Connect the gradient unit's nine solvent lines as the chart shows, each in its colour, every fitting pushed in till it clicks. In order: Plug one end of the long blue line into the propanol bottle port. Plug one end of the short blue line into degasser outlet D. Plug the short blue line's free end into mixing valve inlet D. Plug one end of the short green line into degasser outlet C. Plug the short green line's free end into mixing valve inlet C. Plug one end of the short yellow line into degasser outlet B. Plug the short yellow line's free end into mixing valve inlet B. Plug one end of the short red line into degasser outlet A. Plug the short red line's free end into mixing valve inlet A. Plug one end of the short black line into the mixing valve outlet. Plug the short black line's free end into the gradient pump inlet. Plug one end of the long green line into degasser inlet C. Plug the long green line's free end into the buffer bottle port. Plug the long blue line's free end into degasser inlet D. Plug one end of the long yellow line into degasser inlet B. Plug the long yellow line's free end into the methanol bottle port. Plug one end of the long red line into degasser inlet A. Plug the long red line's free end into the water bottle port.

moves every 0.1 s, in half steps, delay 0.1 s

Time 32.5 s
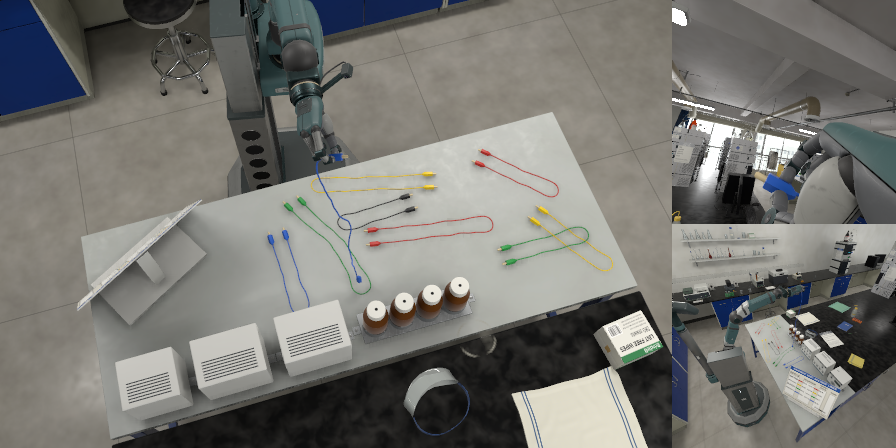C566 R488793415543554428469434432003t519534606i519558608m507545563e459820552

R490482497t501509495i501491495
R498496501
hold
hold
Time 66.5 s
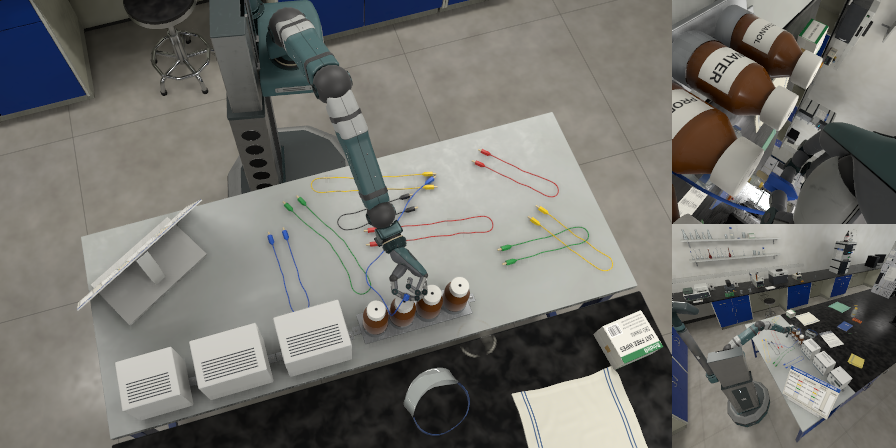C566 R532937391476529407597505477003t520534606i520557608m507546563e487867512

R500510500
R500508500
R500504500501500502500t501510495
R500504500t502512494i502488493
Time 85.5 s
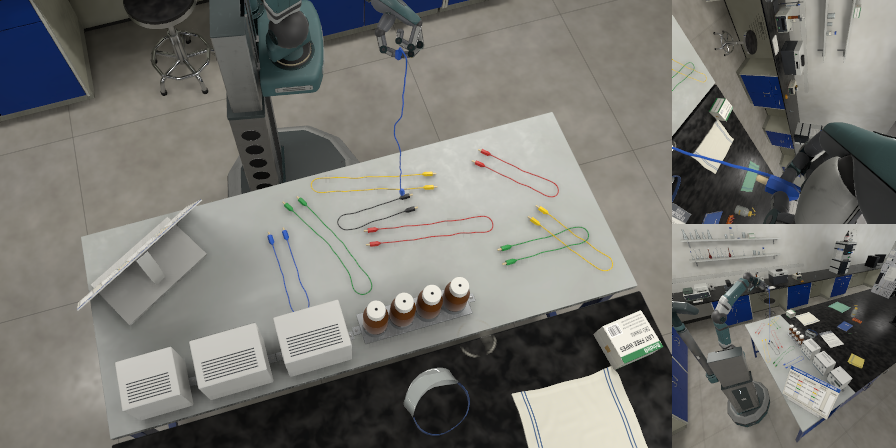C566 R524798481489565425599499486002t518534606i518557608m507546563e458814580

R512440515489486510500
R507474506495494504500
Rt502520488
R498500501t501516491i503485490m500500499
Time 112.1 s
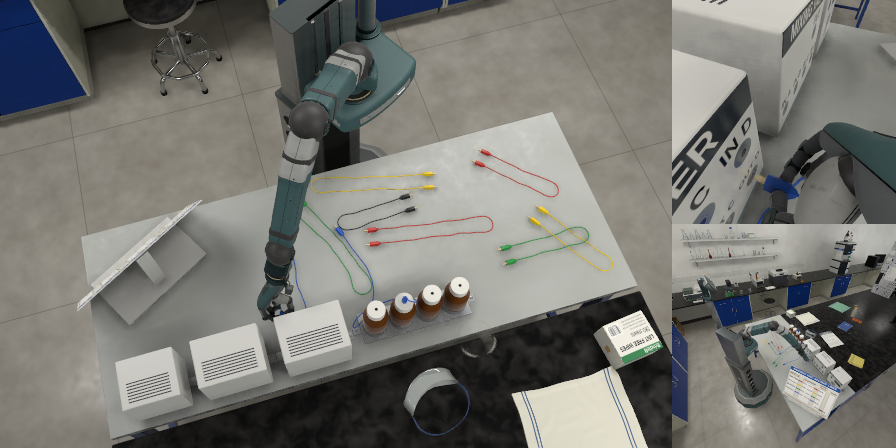C566 R449976393546581463411540477003t519534606i519558607m506545562e473861482

R503500492500500500500
hold
hold
R501498498t501512494i501490495m500500501
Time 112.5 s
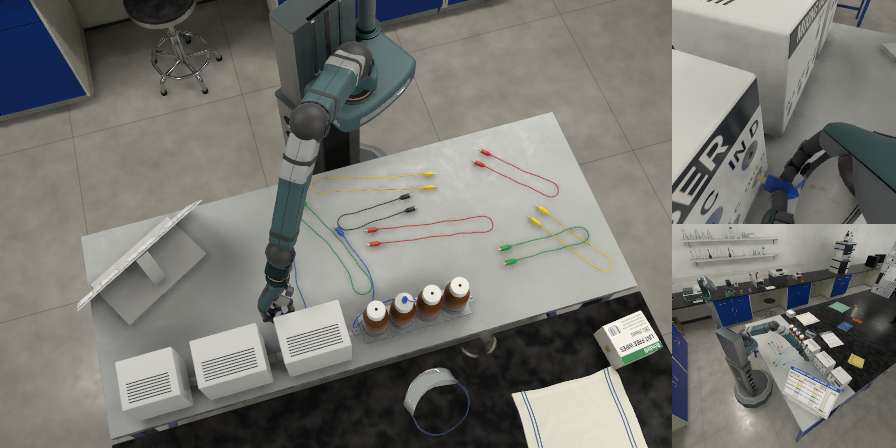C566 R449976392546580463411540477003t519534606i519558607m506545562e473862481

Rt501514493i501488494
R501500498t502517491i502486492
R502500494t502516491
R503500491t502517490
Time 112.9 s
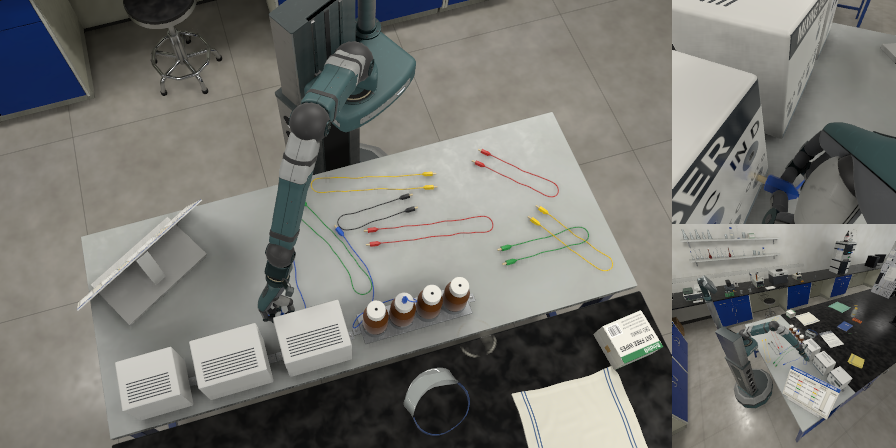C566 R450976392546580463411540477002t518534606i519558607m506545563e473862481

R504500489501500498500t503518489i503484490
R506500489503502497500t503520488i503482489
R506500489503502497500
R505498487503502497500
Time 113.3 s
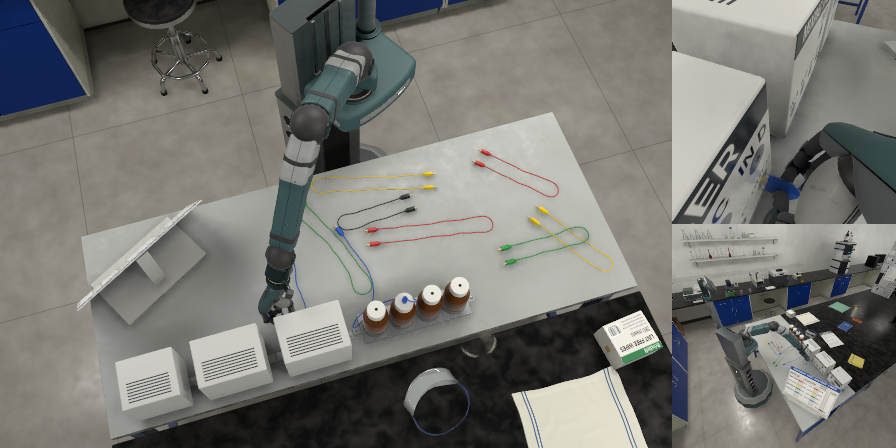C566 R450976391547580463412542478002t518535606i519558607m506545563e473863480

R505498487
R505498485501502498500
R505498485501502498500
R506498483
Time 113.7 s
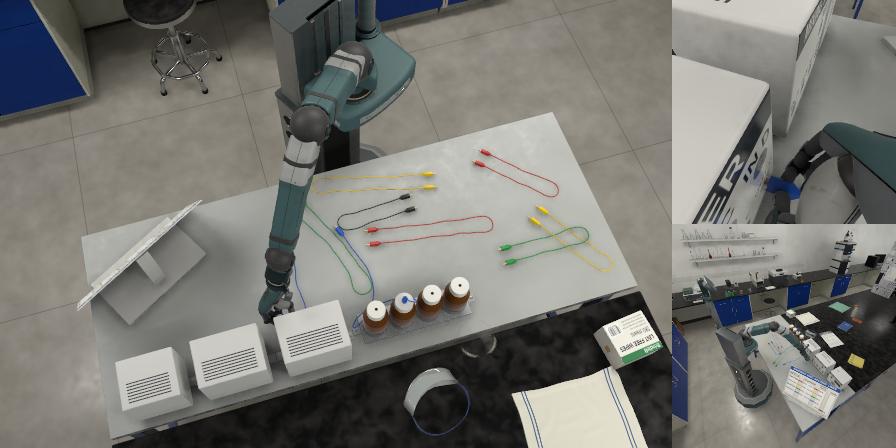C566 R450976390548580463412544481002t517535605i518558607m506545563e473864480

R506498483
R504498487
hold
hold
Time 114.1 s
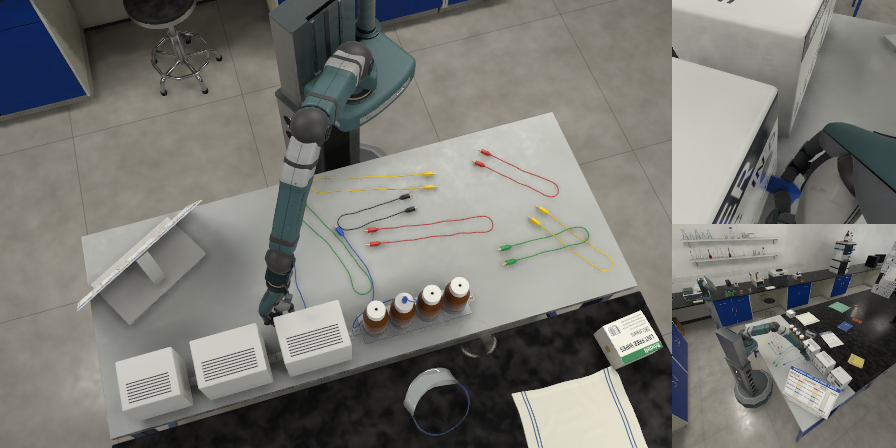C566 R451976389548580463412544482001t516535605i518558607m506545563e474865479

hold
R502500494
R500500500500500500500
R499500502
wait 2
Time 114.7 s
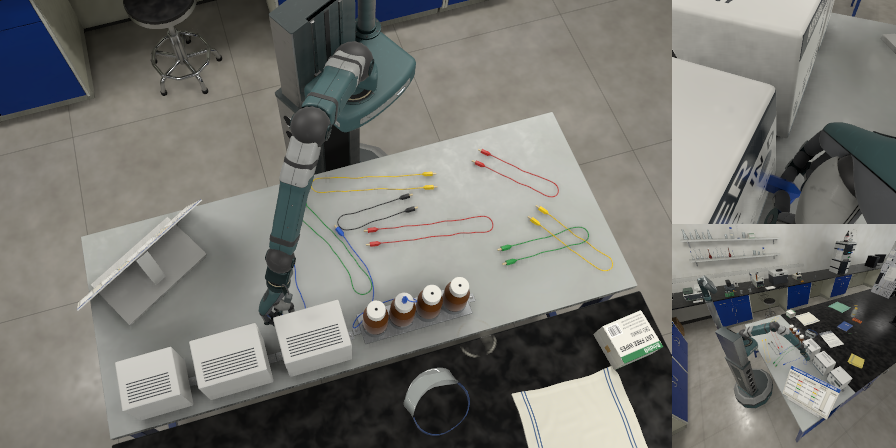C566 R450976389548580463412544482002t517535605i518558607m506545563e474865480

Rt502515492i503486492
Rt501505498i501494498
R503500499t500499500i500501500
Rt500496501i500503500
Rt500495501i500504499
Rt500494500i499505500m500499505
R500500500t500497500i499505500m500499506
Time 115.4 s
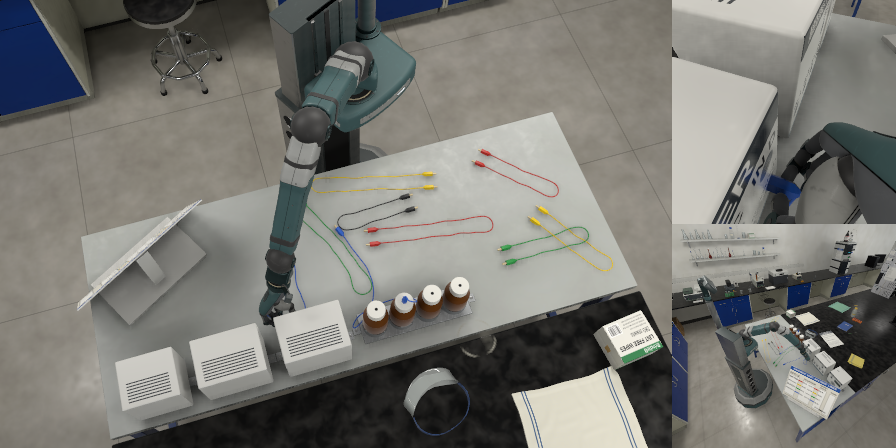C566 R451976389548580463412544482008t517530606i518562607m506545563e474865480

Rt501499500i500502501m500500506
Rm500500506
Rm500500505
Rm500499504
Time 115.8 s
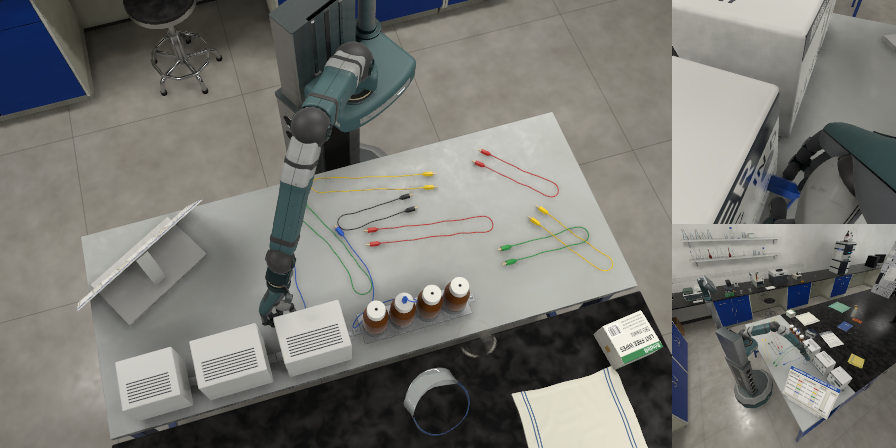C566 R451976389548580463412544482012t517528606i518565608m506544570e474865480

Rm500500503
hold
R499498502t499498500i499502500m500500502
R489480509500502500500m500500502
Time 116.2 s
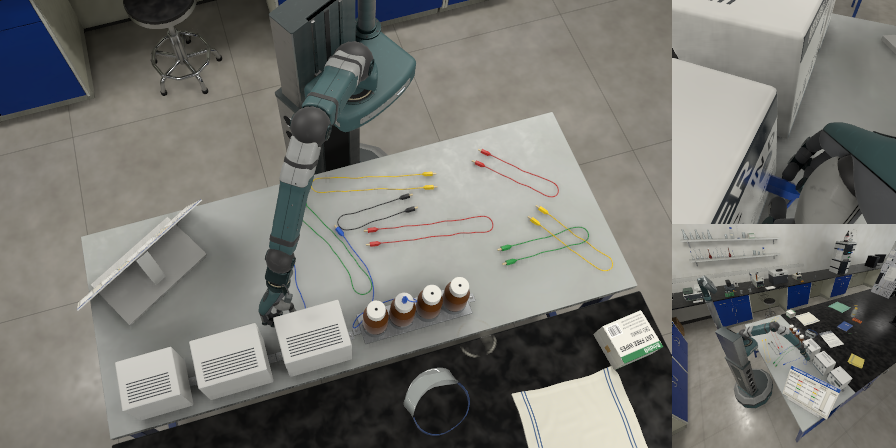C566 R450975389548580463412544482011t518528606i518565608m506543573e474865480

R478462516502502501500t500499500
R476456519511486506500
R481464519520468509500m500500499
R484472522526454511500
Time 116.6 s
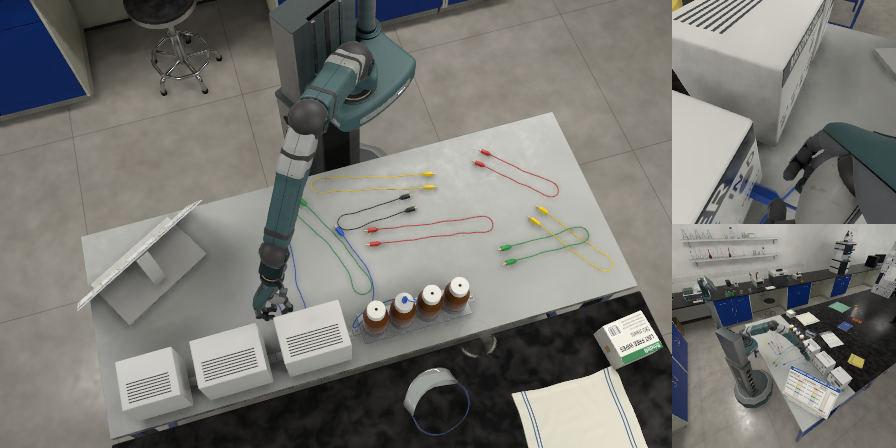C566 R446968393548584473413543476013t517527606i517567608m506543575e472860483

R488476528528446510500
R491478533529442508500
R494482536528442505500
R496488537527440503500
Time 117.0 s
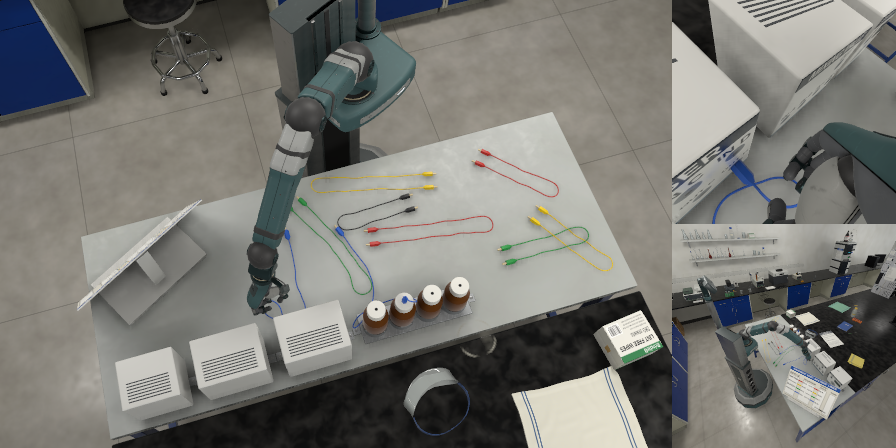C566 R444964400546588506422544455013t517527606i517567608m506543574e471860483

R500490538527440501500
R502492539526440498500
R502494539525440496500
R501496540522440493500
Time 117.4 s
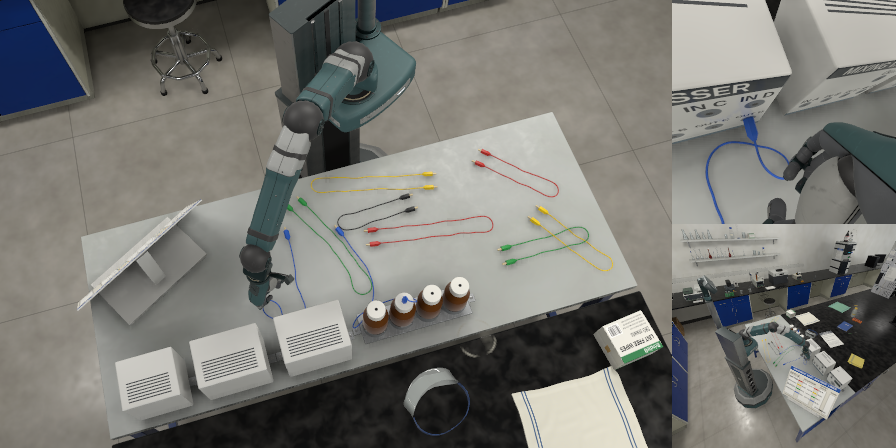C566 R444962411534583543450555433013t517527606i517567608m506543574e469863482

R503498541522440493500
R505500542520438490500
R505502542519438487500
R505502542518440485500
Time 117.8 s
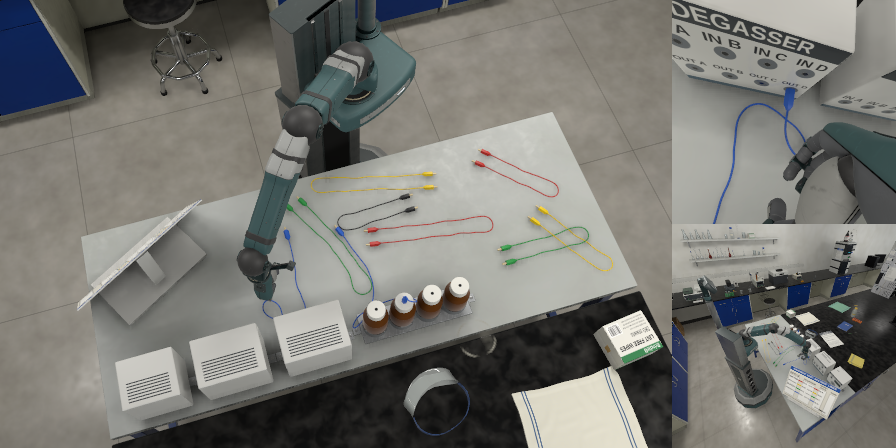C566 R444961419518575564481566427013t517527606i517567608m506543574e468865481

R507502542518440483500
R507502542517440480500
R506504544516442478500
R508506545515442475500
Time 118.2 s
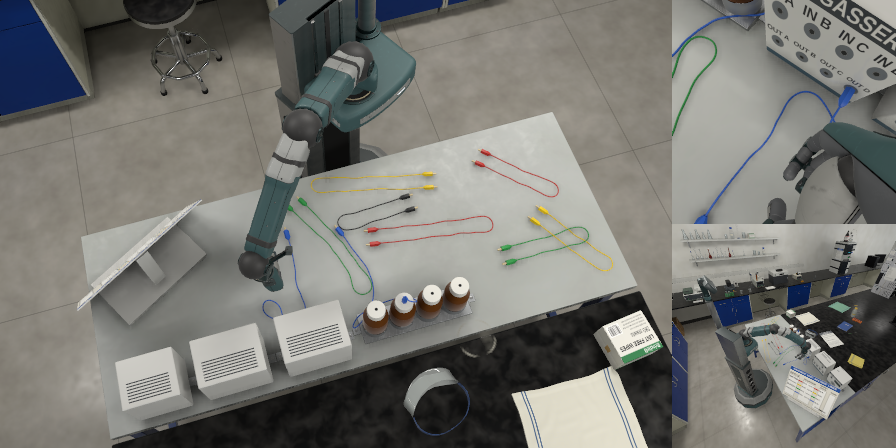C566 R444961430494565576526575438013t517527606i517567608m506543574e468868480

R508508545515442474500
R508508545513444473500
R506508544512446470500
R507508547511446468500
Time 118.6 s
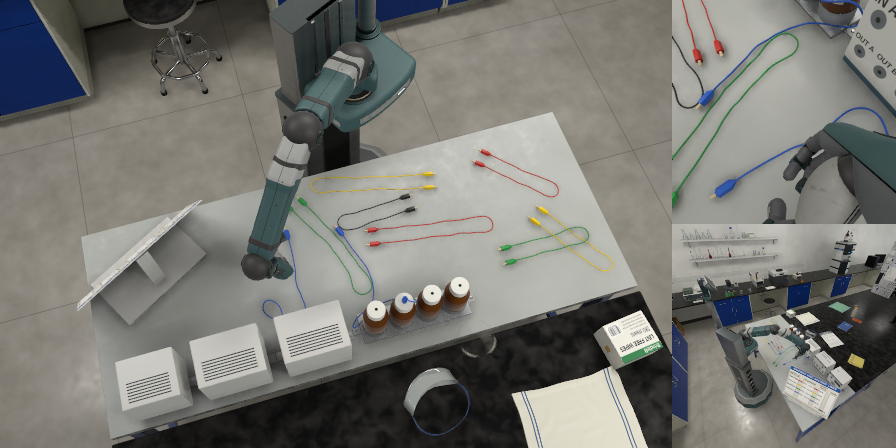C566 R445963439475561575561570463013t517527606i517567608m506543574e468869480

R507510547510446465500
R505512546508448463500
R505512546509450461500
R504516544508450458500
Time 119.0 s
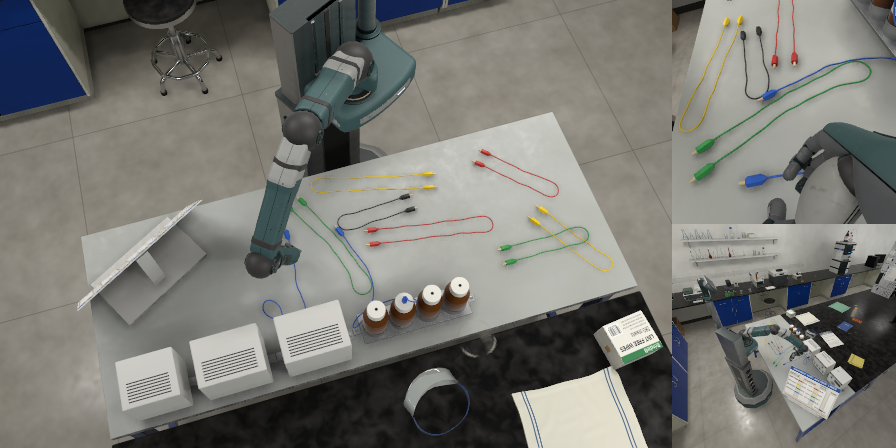C566 R445965447464564568583555492013t517527606i517567608m506543574e468869480

R504520544506452458500
R503522541507456456500
R502526537505458455500
R501528528504462457500
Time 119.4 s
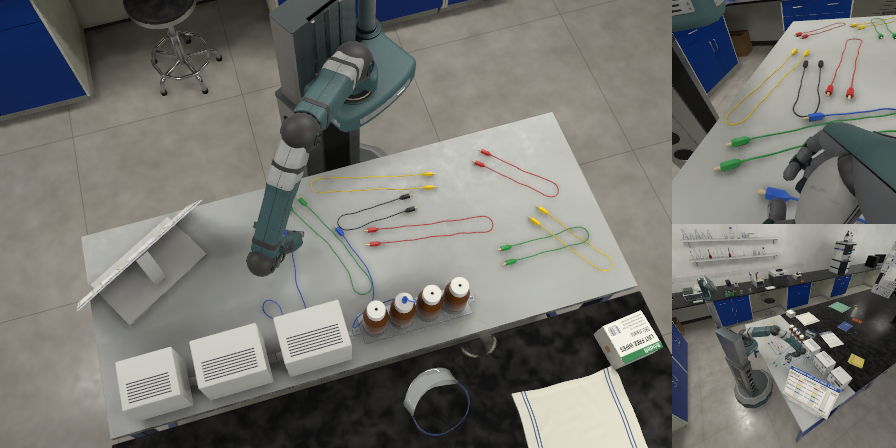C566 R446971457465574557593523528013t517527606i517567608m506543574e466872479

R502530520503468461500
R502536511501476471500
R502538505501484479500
R499524502
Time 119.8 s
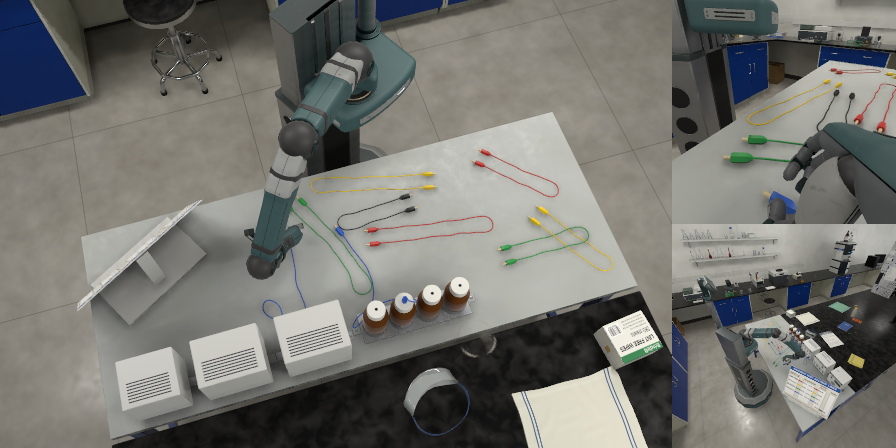C566 R446977459472580553590503544013t517527606i517567608m506543574e465878478

R500510500
hold
hold
R508506503500498500500
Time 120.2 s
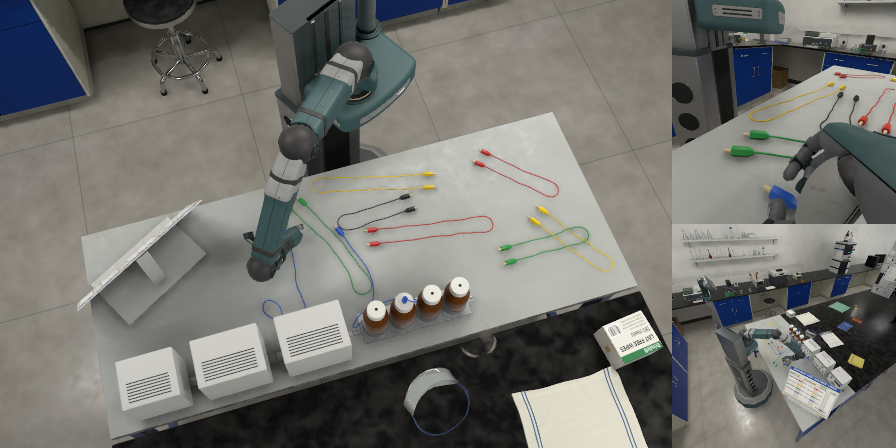C566 R446979459473581552589500545013t517527606i517567608m506543574e465881478

R515514507
R513524506500498500500
R505530504
R500528500
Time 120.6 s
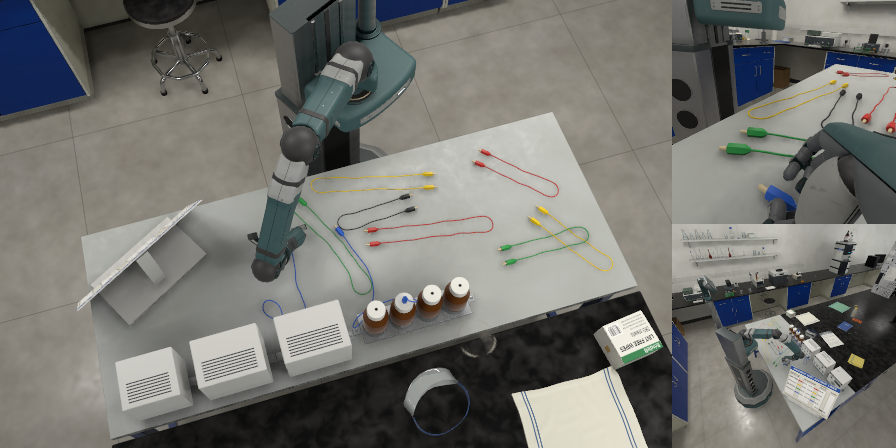C566 R449984460473581552588500547013t517527606i517567608m506543574e466883477

R498520499
R498510499
hold
R500506500t500505500i500495500
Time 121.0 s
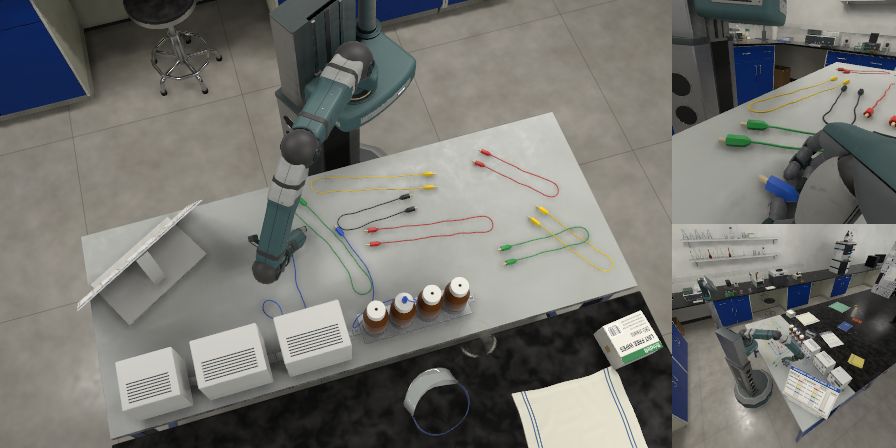C566 R448986460473581552588500547013t518528606i517568607m506543574e465885476

Ri500495500
hold
Ri500496501
Ri500496501
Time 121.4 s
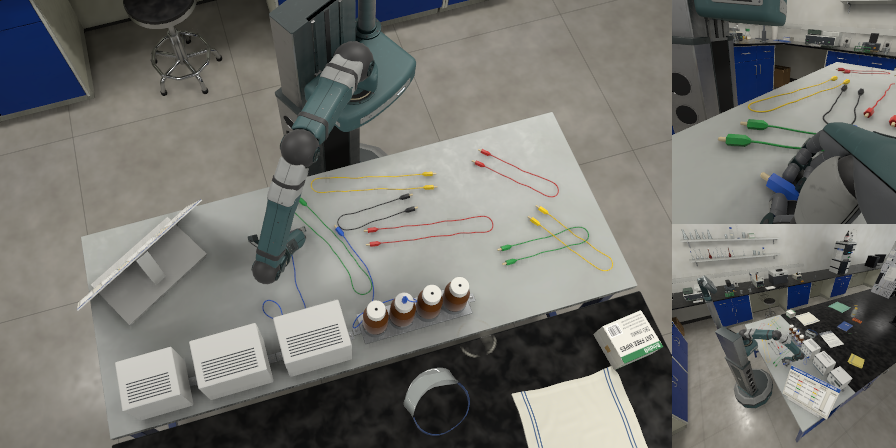C566 R448986460473581552588500547007t518532606i518563607m506543574e465885476

Rt499501500i500496501
Rt499499500i500500499
Rt499501499i500499499m500500498
Rt500503498i501497498m500500497
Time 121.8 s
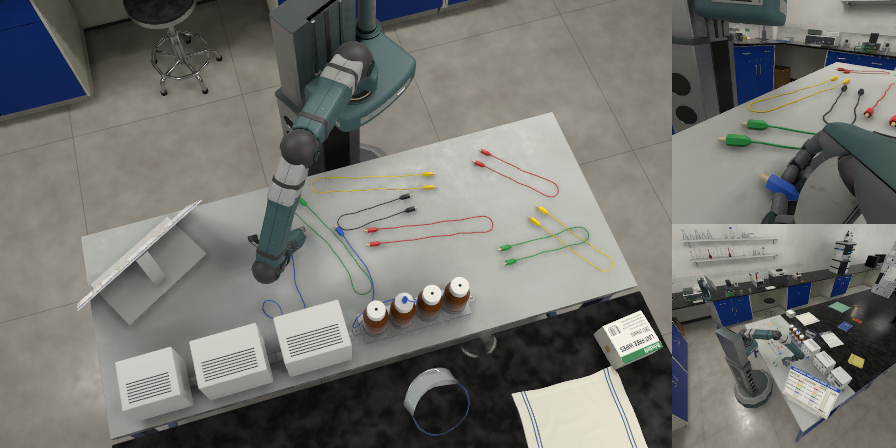C566 R448986460473581552588500547005t518532606i518561607m506543574e465885476

Rm500500497
Rt500504499i501495499m500500497
Rm500500497
hold
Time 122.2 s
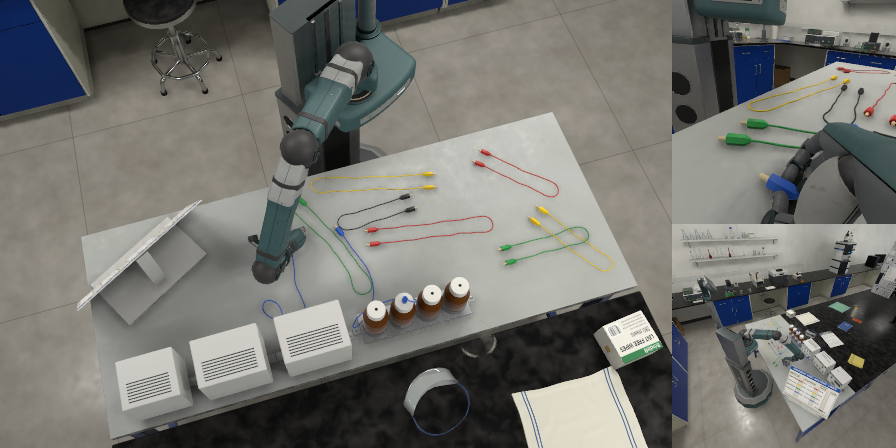C566 R448986460473581552588500547004t519533605i519560606m507543570e465885476

Rt499504499i500495499m500500497
hold
R500498500t500509496i501491496m500500497
R500490500t501516492i503485492m500501498
R500476500t502519489i504482489m500501498
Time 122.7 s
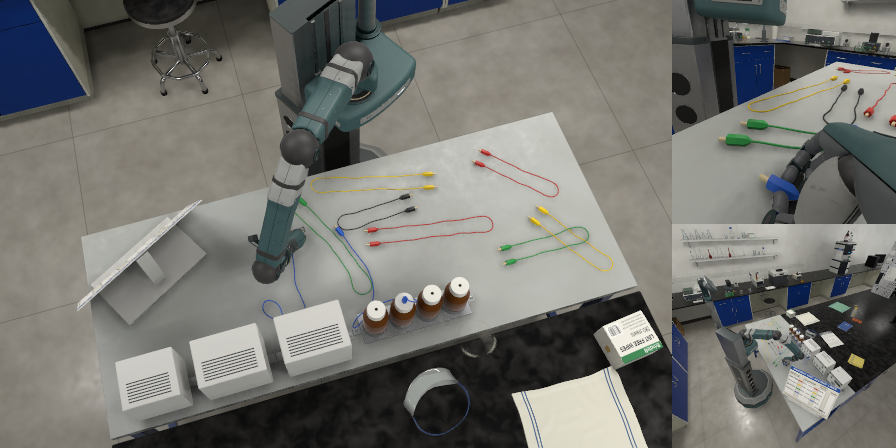C566 R448986460473581552588500547003t518534605i518559607m507544566e465884477

R500462500t502516492i503485492m500501498
R499456497499506510500t502512495i502489495m500500497
R499454491495518526500t502509496i501492496m500501498
R494456479493530540500
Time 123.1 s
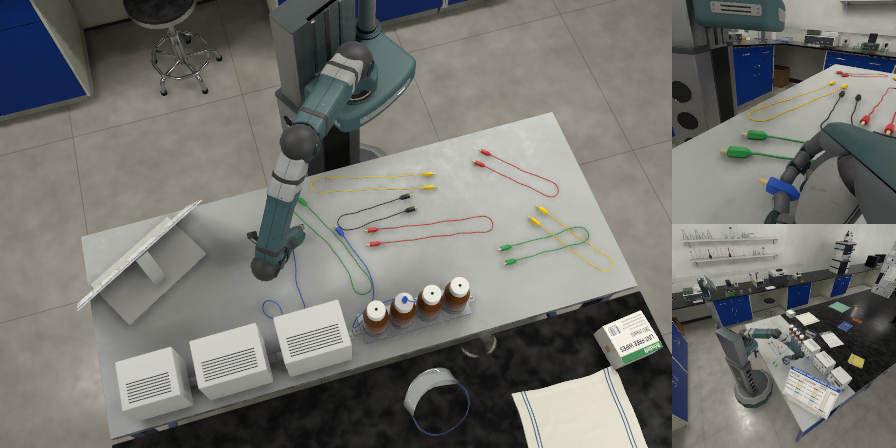C566 R448978460470580552590505543003t517534606i518558607m507545563e466876478

R491460465489538545500t503510495i502491496
R484468454489542545500t502513493i502489494
R480478447488544542500t502509495i502492496
R479486444486548542500
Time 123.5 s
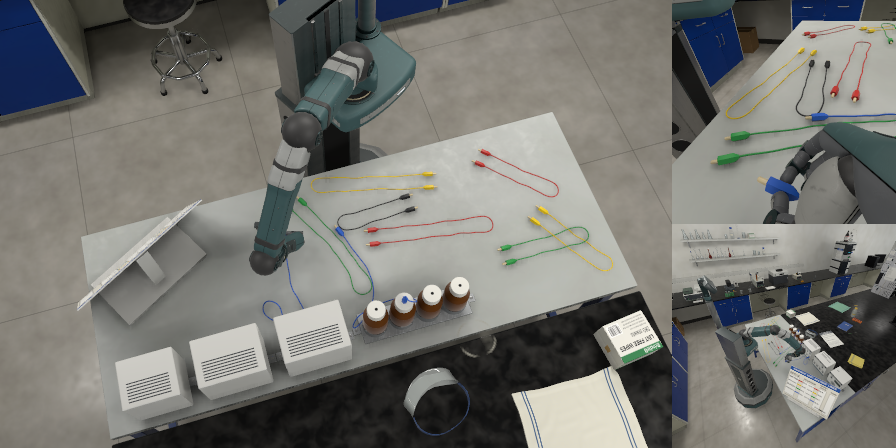C566 R446970452461573556592536517003t517534606i518558607m507545562e468870480

R479490442485550539500t502510495i502491495
R478494442483550537500t502512494i502489494
R478496442482552534500t502515492i502487492
R477500444481554532500t503517491i502485491
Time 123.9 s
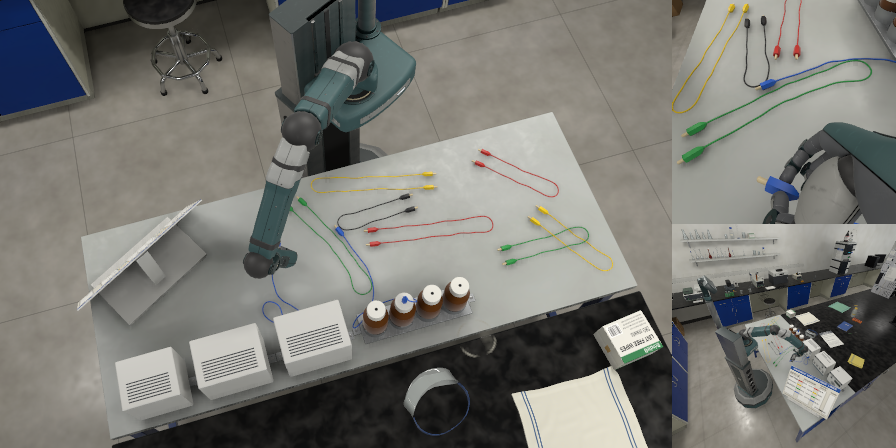C566 R441968440463568563577560480003t518534606i520559608m507545562e467870480

R477502444480554529500t503518489i502484489
R474502445478554526500t503520488i504482489
R476502445480552523500
R478504452481548519500
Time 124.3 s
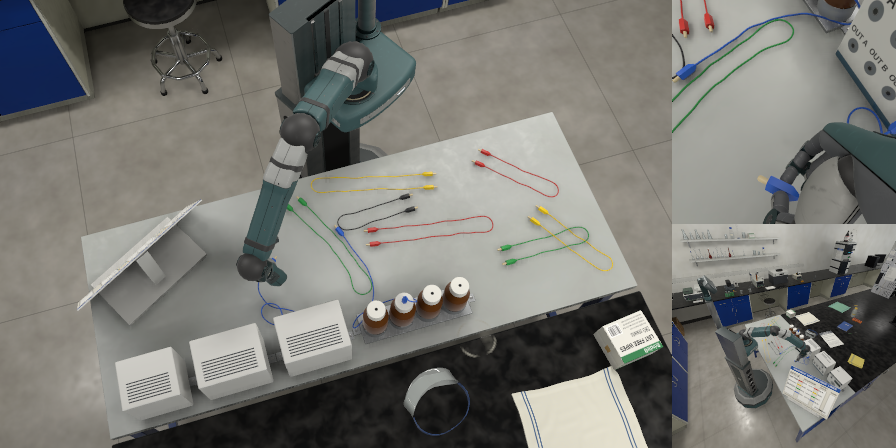C566 R437968430473570566553568449003t518534606i518558607m507545562e466871480

R481504458482544515500i504482488
R487504470486532510500
R494502485492516506500
Rt503519489i503484490
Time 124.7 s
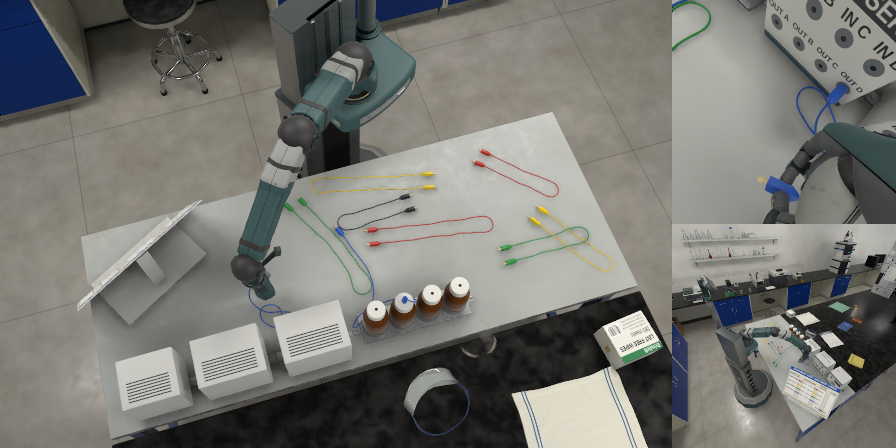C566 R434969421485575564527565429003t517534606i518558607m507545562e465873480

Rt503515492i503487492
Rt502510495i501491495m500500499
Rt502509495i501492495
Ri502492496 B502500497
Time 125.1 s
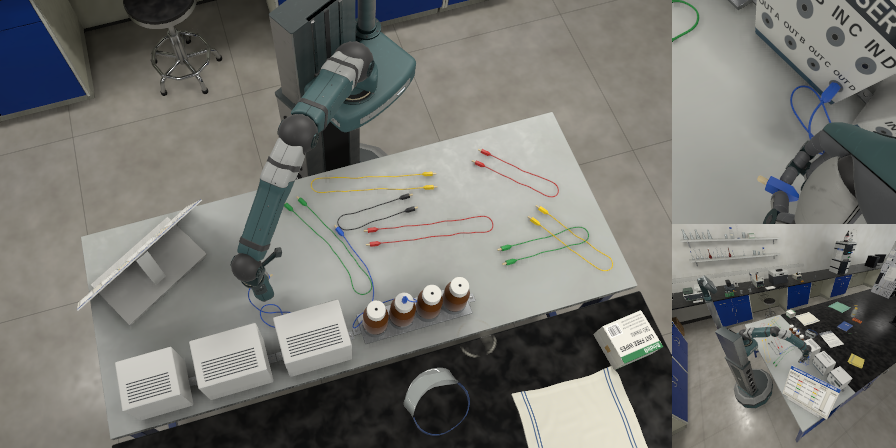C566 R434969421486576563524565428003t518534606i518558607m507546562e465873480

Rm500500501 B510500485
B522499467
R500502500 B534498449
R498502499 B541498440
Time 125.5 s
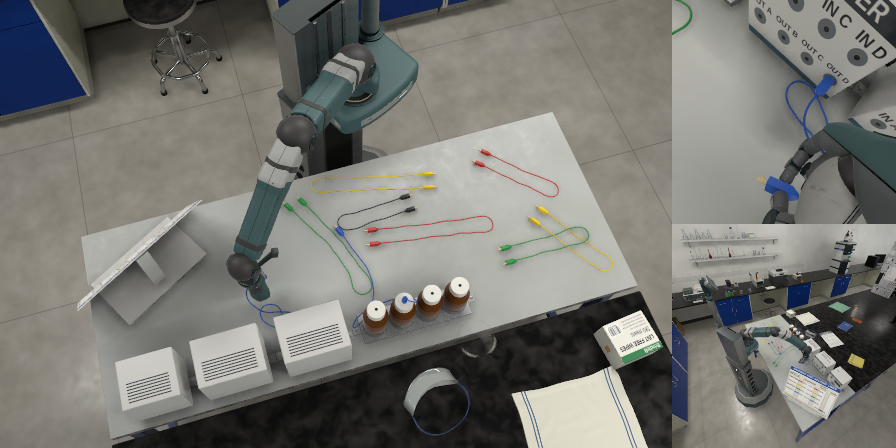C566 R429969420490576564520564426003t518534606i519559608m507545562e463872476

B542498439
B538498445
B528499457
B516500477
